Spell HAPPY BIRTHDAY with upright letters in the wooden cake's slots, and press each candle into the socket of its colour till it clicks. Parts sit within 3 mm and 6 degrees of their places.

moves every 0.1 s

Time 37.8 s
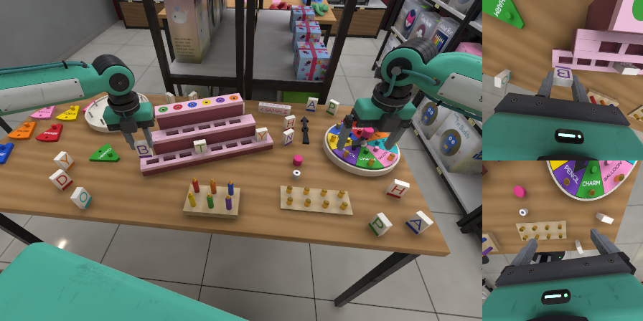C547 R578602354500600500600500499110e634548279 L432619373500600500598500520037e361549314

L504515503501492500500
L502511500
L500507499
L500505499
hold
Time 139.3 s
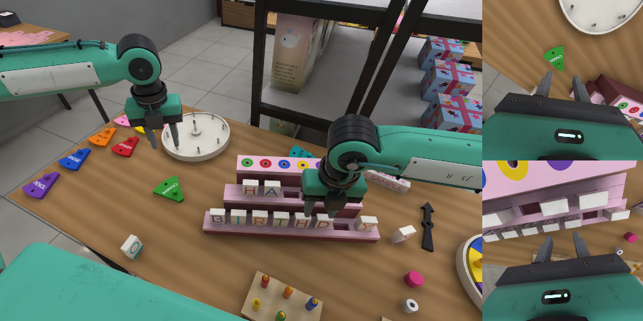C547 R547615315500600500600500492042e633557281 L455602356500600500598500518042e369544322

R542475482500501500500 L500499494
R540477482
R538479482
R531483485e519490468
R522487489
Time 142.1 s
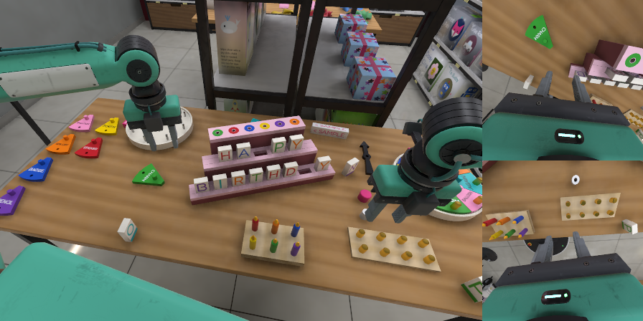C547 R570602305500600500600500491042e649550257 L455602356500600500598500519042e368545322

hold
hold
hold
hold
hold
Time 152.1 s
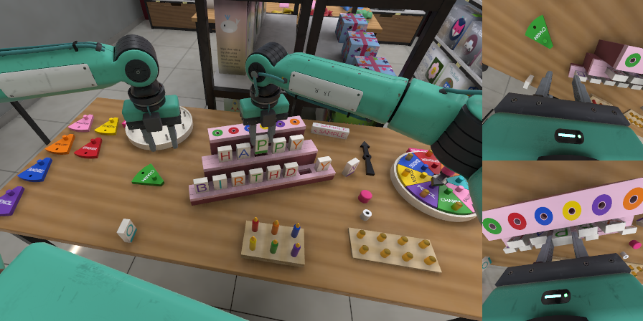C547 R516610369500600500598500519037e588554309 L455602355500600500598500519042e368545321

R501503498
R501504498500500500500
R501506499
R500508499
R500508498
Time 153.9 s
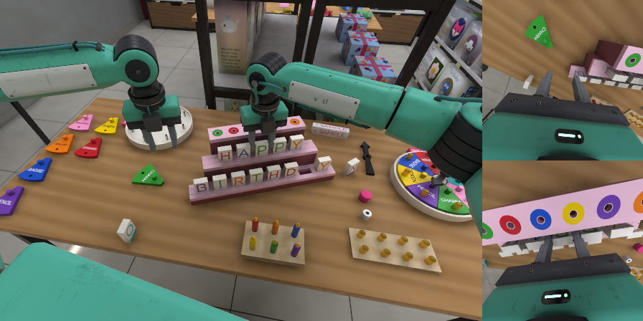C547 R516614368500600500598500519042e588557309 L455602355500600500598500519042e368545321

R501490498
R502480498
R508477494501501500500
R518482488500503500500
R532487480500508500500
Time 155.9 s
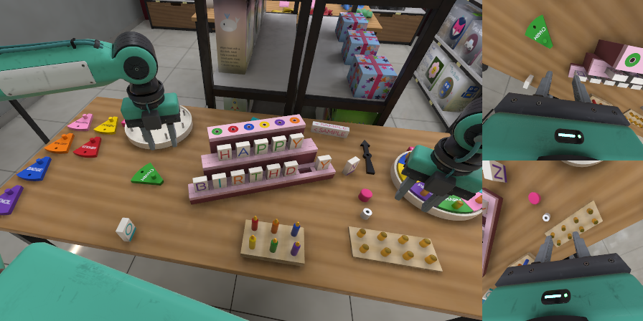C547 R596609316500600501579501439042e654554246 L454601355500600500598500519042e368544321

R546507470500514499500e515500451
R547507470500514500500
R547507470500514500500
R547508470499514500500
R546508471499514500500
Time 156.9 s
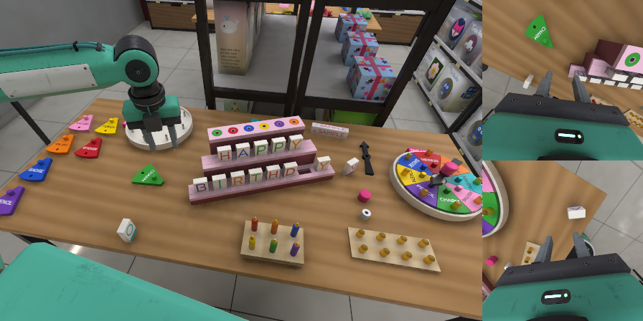C547 R645622284499600500537501407042e657557194 L454602355500600500598500519042e368545322

R532514479500507499500
R520513487
R509510494
R503507498
R499505499
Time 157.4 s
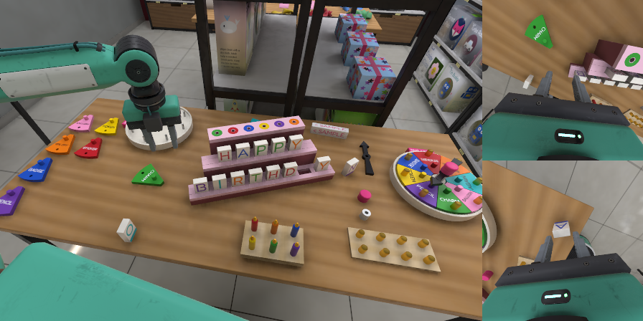C547 R653628279500600500534500406042e656557187 L454602355500600500598500519042e368545322

R499503499
R499501499500501500500
hold
R499499499500500500500
hold
R499499499500500500512
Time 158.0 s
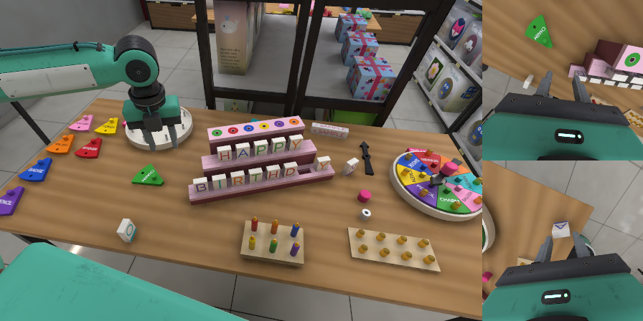C547 R653628279500600500533500406042e656557187 L454602355500600500598500519042e368545322

R500502500
R502506501500501500500
R502509501500502500500
R500510500
R499510500
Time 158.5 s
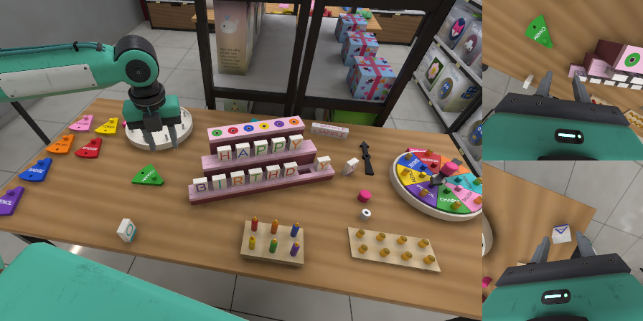C547 R654633280500600500532500405054e656557189 L454602355500600500598500519042e368545322

R499509500
R499505499
R500501499
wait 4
R499499500
R498499500
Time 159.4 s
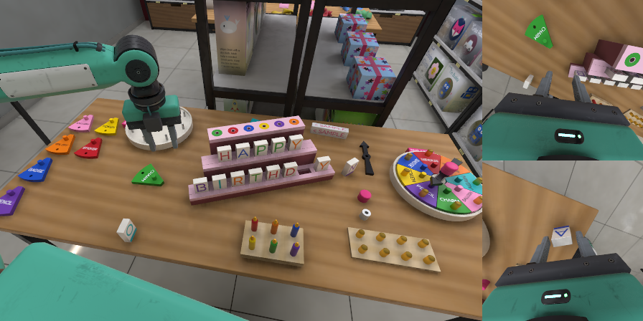C547 R654635280500600500532500405054e656558189 L454602355500600500598500519042e368545322

R498499500
hold
hold
R499499499500500500474
hold
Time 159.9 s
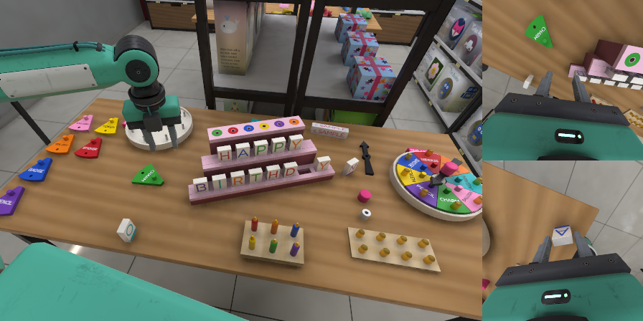C547 R654635280500600500532500405038e656558190 L454602355500600500598500519042e368545322

hold
hold
R500494500
R499482500
R494469503500497500500
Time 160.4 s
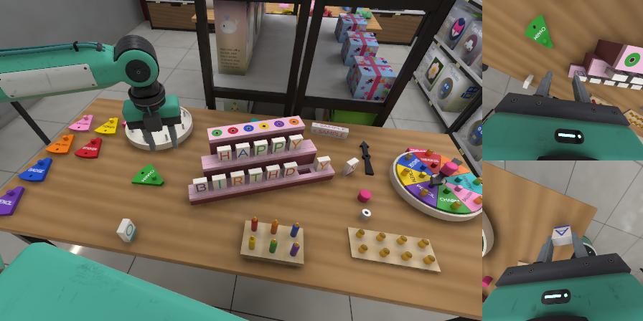C547 R653630280500600500532500405037e656558189 L454602355500600500598500519042e367545322

R485459510500491500500
R477456518500486500500
R470461523500484500500e505496527 Le502500501
R464467527500484500500
R461471529500485500500
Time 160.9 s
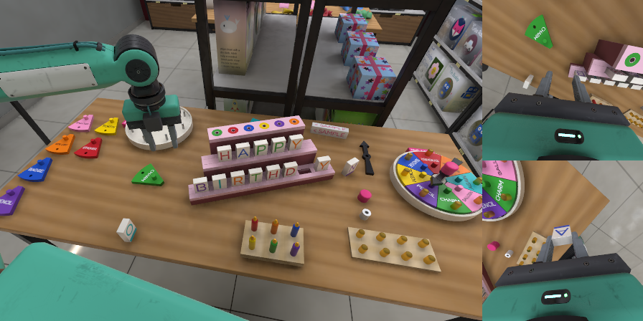C547 R639610292500600500556500417037e658556199 L454602355500600500598500519042e368544322

R459476530500485500500
R458480530500484500500
R457483531500484500500
R456486532500484501500e495494553
R456487533500485501500e492493554
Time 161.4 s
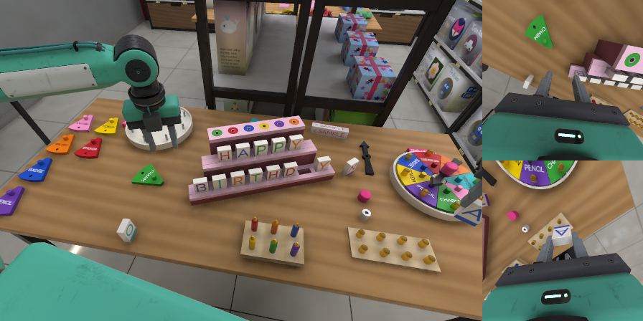C547 R616601310500600499578500437037e659553225 L454602355500600500598500519042e368545322

R456489532501485500500e489491552
R456491532501484500500
R456493532500484500500
R456495533500484500500
R455498533501485500500
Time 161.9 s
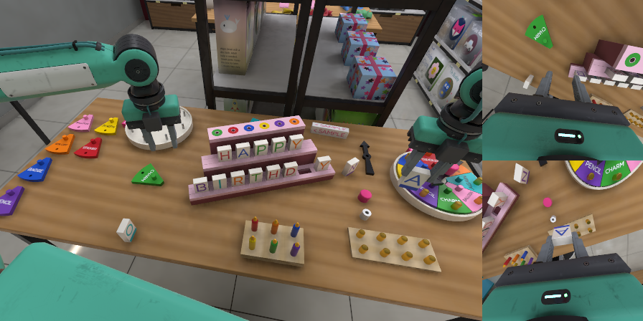C547 R593597329500600499593499463037e651550253 L454602355500600500598500519042e368544322

R456499533501485501500
R456501532501484501500
R456504532500484500500e468499545
R457507532500485500500e466499542
R457510532501485500500
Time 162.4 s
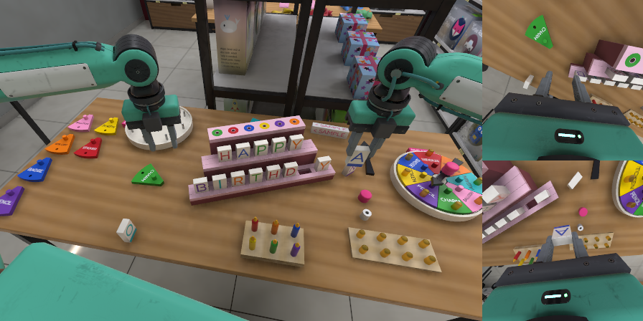C547 R569599347500600499600500491037e635549278 L454602355500600500598500519042e368544321

R458515531501484500500
R461521529501484500500
R465529526501485501500
R472534520501487501500
R484534512501492500500
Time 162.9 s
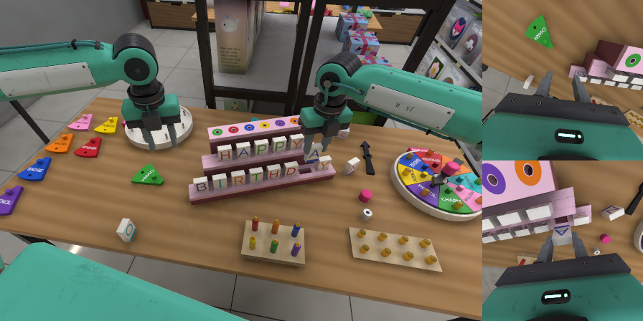C547 R550613362500600500598500518037e617556295 L455601355500600500598500519042e368544321

R494529504
R499521500
R501513498
R501507499
R501504499
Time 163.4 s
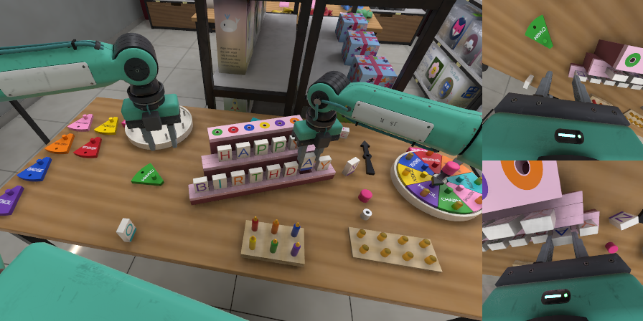C547 R549622363500600500598500519037e615561296 L455601355500600500598500519042e368544321

R501502499
hold
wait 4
R501499498
hold
hold
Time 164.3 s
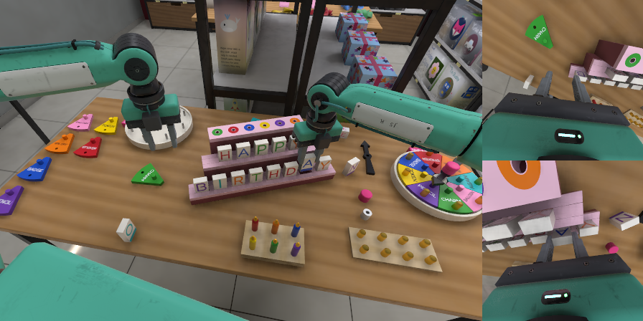C547 R550623363500600500598500519037e615562296 L454601355500600500598500519042e368544321

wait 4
R502500498
R503502498
R502504498
R501505499
R500506499
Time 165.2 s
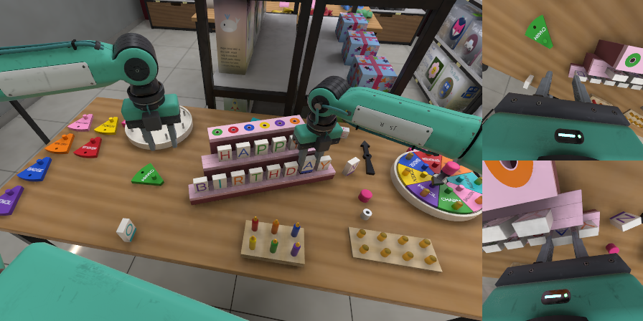C547 R550625363500600500598500519037e615563296 L454601355500600500598500519042e368544321

R500507499
R500508499
R501507499
hold
hold
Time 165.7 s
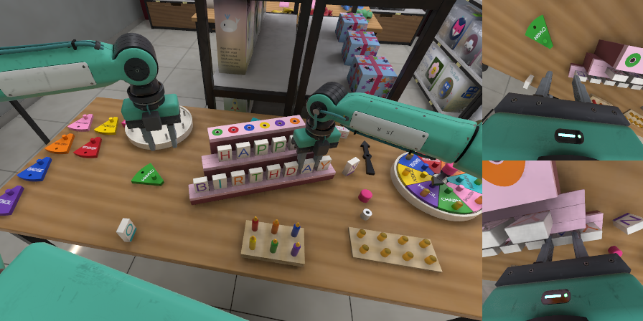C547 R550628363500600500598500519037e615564296 L455601355500600500598500519042e368544321

R501501499500500500510
R501501499500500500505
hold
hold
R500497498
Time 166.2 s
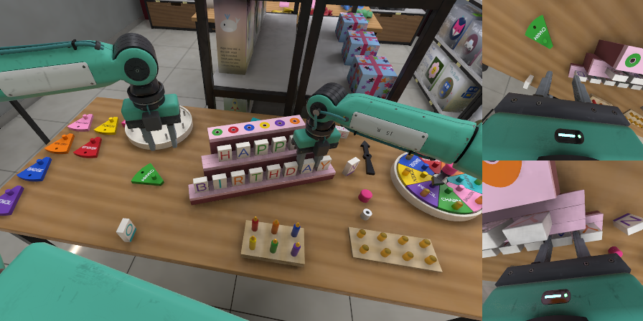C547 R550629363500600500598500519042e615565296 L454601355500600500598500519042e368544321

R500488498
R500479498
R496478493
R490482484
R482487472
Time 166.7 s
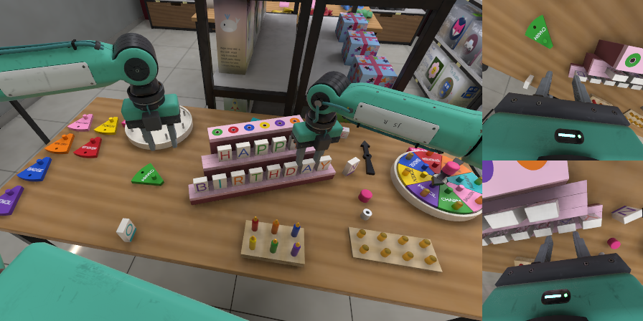C547 R548621359500600500598500519042e616561295 L454601355500600500598500519042e368544321

R476490463
R472492458
R471493457
R471494457
R472495457
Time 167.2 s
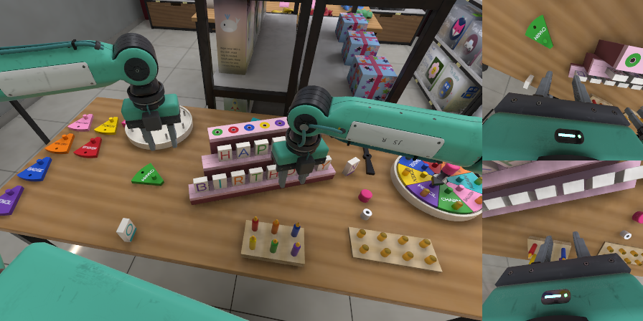C547 R533617338500600501598500519042e616559296 L455601355500600500598500519042e368544321

R471496457
R471497456e487497508
R471498456
R472499458
R474501460
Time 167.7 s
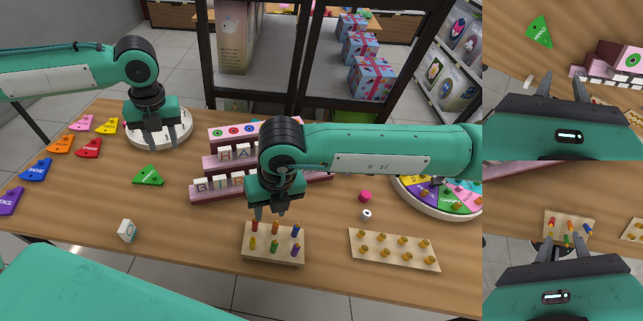C547 R515616314500600501598500519042e608559301 L455602355500600500598500519042e368544321

R477502465
R484505475
R491506485
R496506493
R499505497
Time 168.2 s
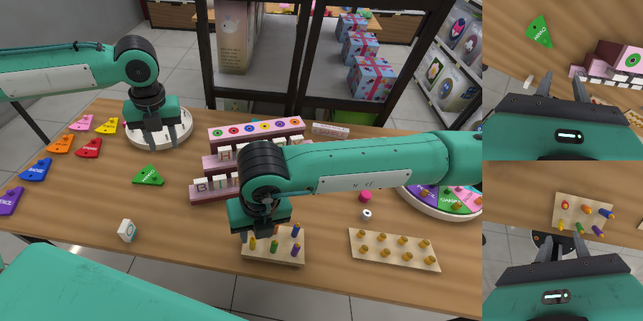C547 R508620305500600500598500519042e601561304 L455602355500600500598500519042e368544322

R501503499
R501502499
hold
hold
hold
R498505503500500500488
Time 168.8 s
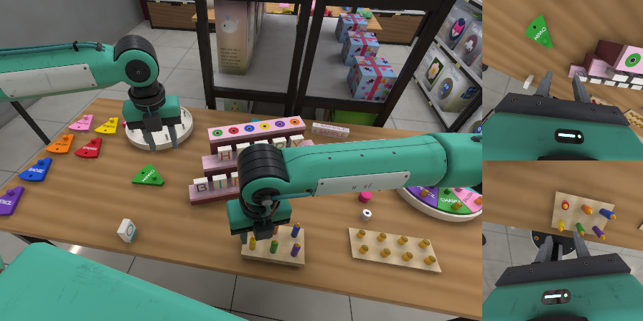C547 R508621305500600500598500519042e601562304 L455602355500600500598500519042e368544321

R496512506
R497520504
R499526501
R500524499
R501518498
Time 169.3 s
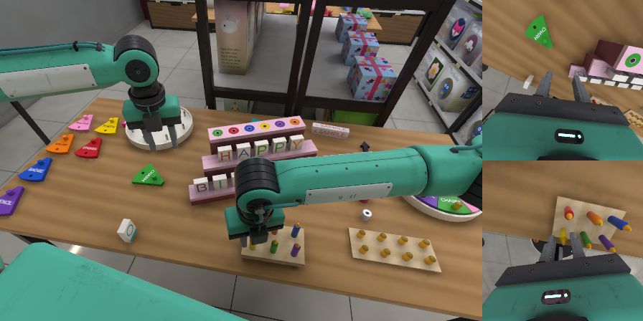C547 R507631307500600500598500519030e599568304 L455602355500600500598500519042e368544321

R501511498
R500505499
R500502499
hold
R501499499
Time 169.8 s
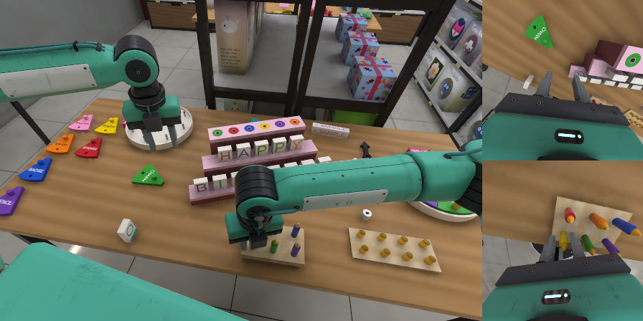C547 R507635307500600500598500519030e599571304 L455602355500600500598500519042e368544321

hold
R501499499500500500470
hold
hold
hold
R500497499
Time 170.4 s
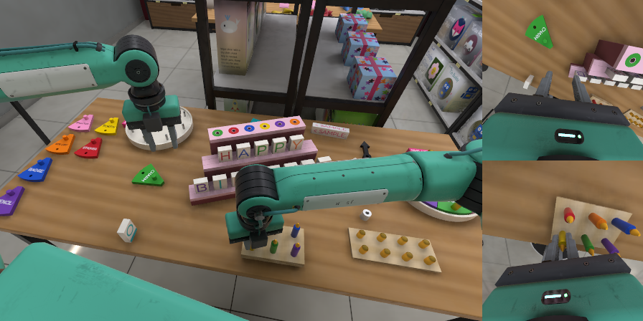C547 R507635307500600500598500519015e599571304 L455602355500600500598500519042e368544321

R500486499
R501473500
R501462504
R502457510
R504459524
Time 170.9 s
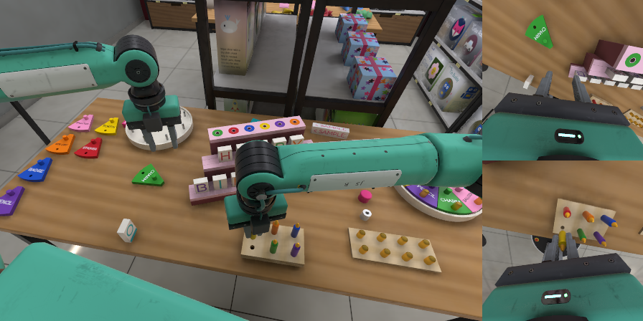C547 R507620309500600500598500519015e600562305 L455602355500600500598500519042e368544322

R506464537
R507469545
R507474548
R507478549
R508479551
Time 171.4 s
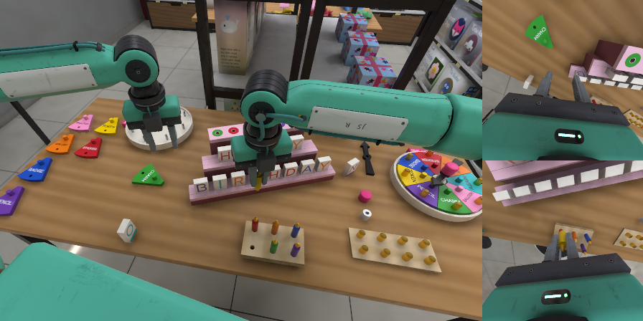C547 R511604333500600499598500519015e599553305 L455602355500600500598500519042e368544321

R508481551
R508483551
R508485553
R507486553
R508488553
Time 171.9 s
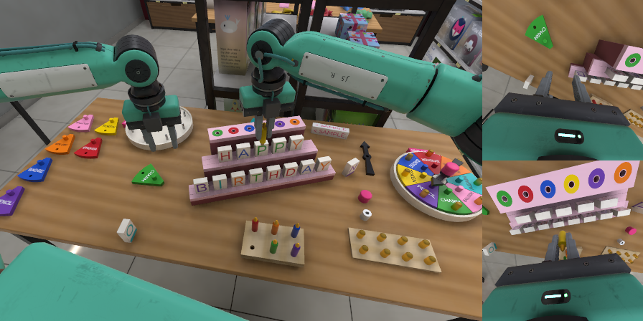C547 R516595362500600499598501519015e591548308 L455602355500600500598500519042e368544321

R508491551
R507496543
R505501532
R503507517
R501510504
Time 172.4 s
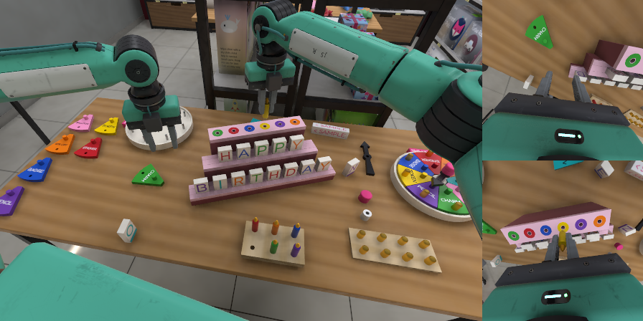C547 R519594382499600499598501519015e579547311 L455602355500600500598500519042e368544321

R501509499
R501506498
R500503498
hold
hold
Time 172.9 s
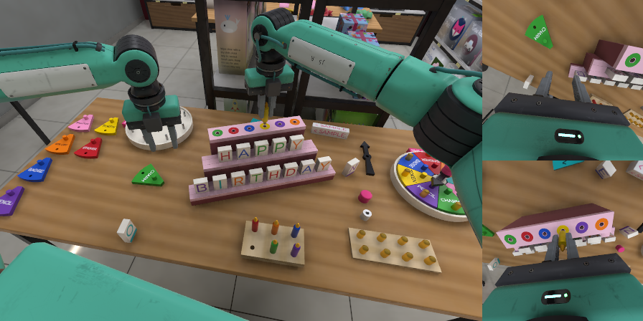C547 R519598382500600500598500519015e579549311 L455602355500600500598500519042e368544321

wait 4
R501500498
R502501497
R502503497
R501504498
R501504499
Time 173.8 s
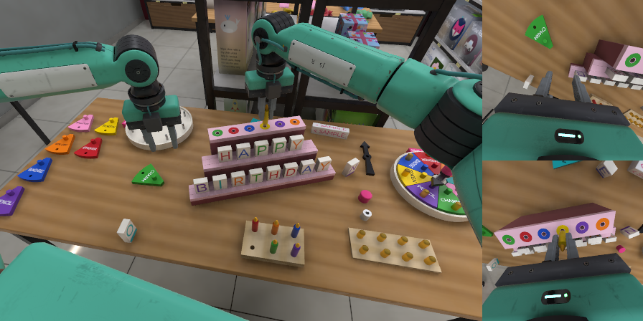C547 R519599382500600500598500519015e580550311 L455602355500600500598500519042e368544321

R501504499
R501502498
R501501498
hold
hold
R501504498
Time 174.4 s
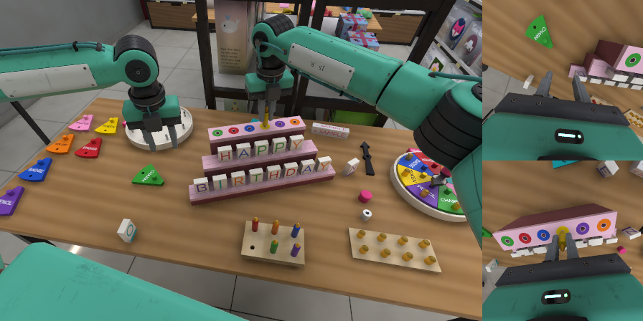C547 R519600382500600500598500519015e580551311 L455602355500600500598500519042e368544321

R501508498
R501509498
R501509498
R501508498
R501506498
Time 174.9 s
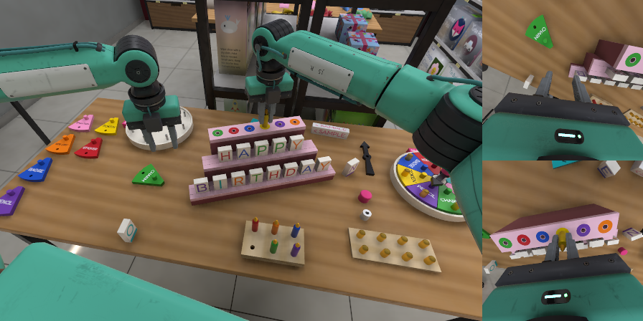C547 R519602382499600501598500519014e580552311 L455602355500600500598500519042e368544322

R501503498
R501500498
hold
hold
hold
hold
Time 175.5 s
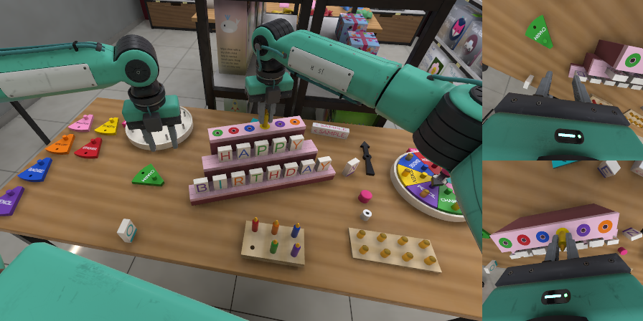C547 R519602382500600500598500519014e580552311 L455602355500600500598500519042e368544321

R501499498500500500516 L501499499500500500488
hold
hold
hold
hold
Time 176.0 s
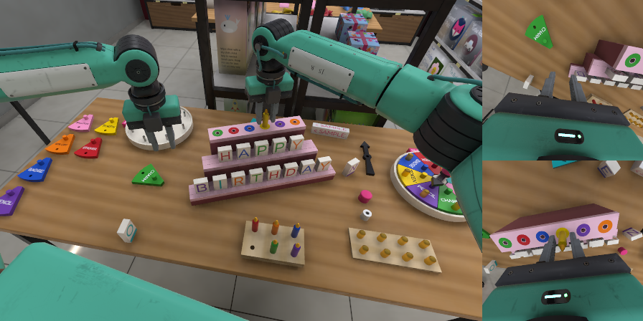C547 R519602382500600500598500519029e580552311 L455602355500600500598500519030e368544321

hold
R500497499 L502499497
R500487499 L511501492
R501475498 L522504485
R503469498 L534507478
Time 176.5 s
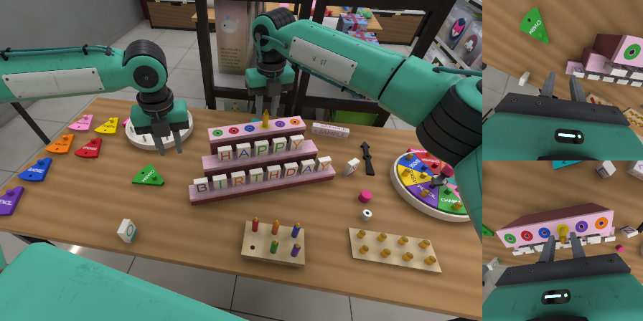C547 R519596382500600500598500519030e580549311 L461604351500600500598500519030e371544324

R507471497 L543509473
R521481493500502500500 L546510472501500500500e535494530
R537491489500505500500 L545511472e538494529
R548496486500506500500 L546511471e542496529
R552499485500507500500 L546511470
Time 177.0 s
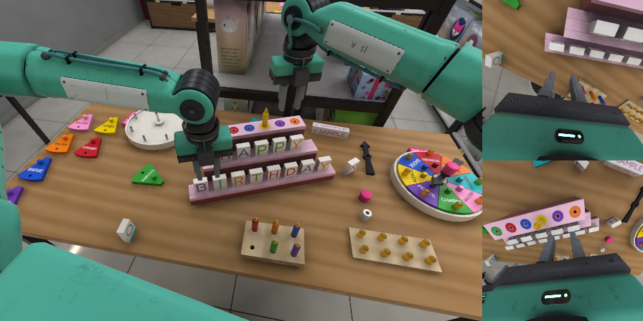C547 R536588377500600500599500512030e593545307 L485609335499600500598500519030e391541339

R552501484500507500500 L545512471
R552503483499507500500 L544513471
R552504484499507500500 L542513474e554503520
R553504485500507500500 L538514476
R553505484500507500500 L528513482
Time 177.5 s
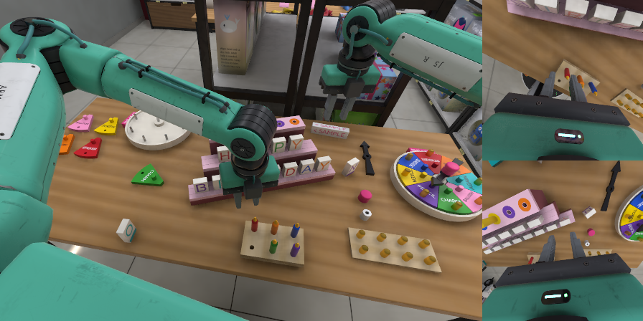C547 R564591369500600501600500499030e616547295 L506617320499600500598501519030e419542351

R552507484500507500500 L517511488
R551508485500507500500 L507508494
R551509485500507499500 L501506498
R549512485499507499500 L499504499
R545516486499507500500 L499503499
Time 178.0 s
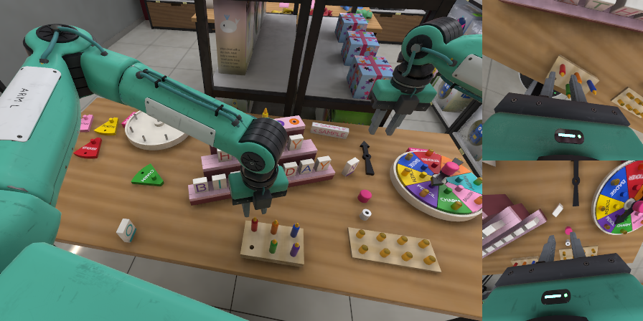C547 R591597360500600500599500485030e634550280 L509621318500600500598500519030e425545353

R532517490500505500500
R520515494
R508509497
hold
R499499499
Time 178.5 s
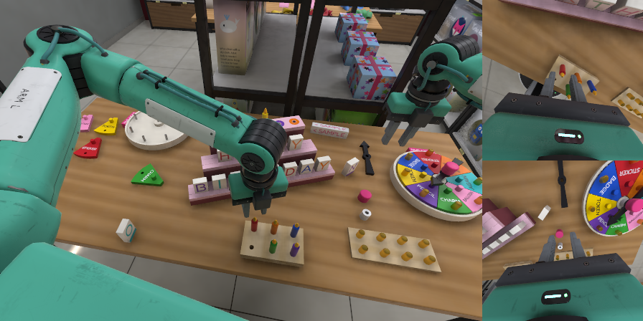C547 R599602358500600500598500482030e639554274 L509621318500600500598500519030e425546353

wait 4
R498498500 L499500500
hold
hold
R499499499
hold
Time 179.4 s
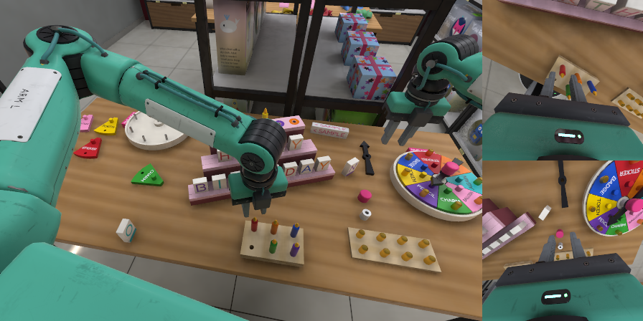C547 R599602358500600500598500482030e638554274 L509621319500600500598500519030e425546353

L500502497
L502507493501500500500
L503515492
L501524495
L499526498
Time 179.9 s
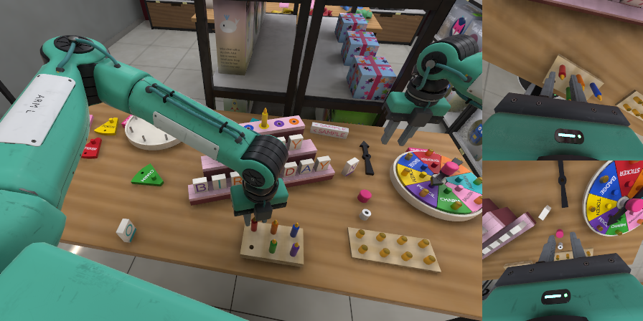C547 R599602358500600500598500482030e638554274 L509630316500600500598500519030e428550353

L499521499e503512501
R499499499 L500514500e502506501
L500508499
L500504499
L499501499
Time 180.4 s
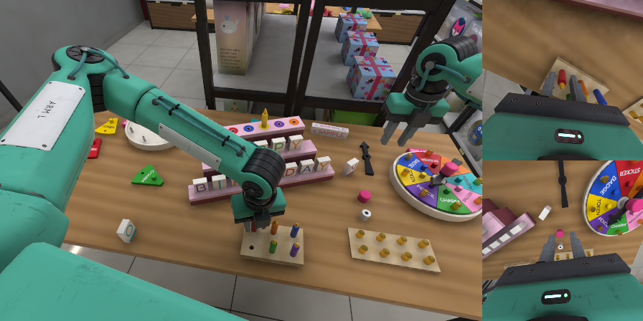C547 R599603358500600500598500482030e638554274 L510636316500600500598500519030e429554354

hold
hold
hold
L499499499500500500470
hold
hold
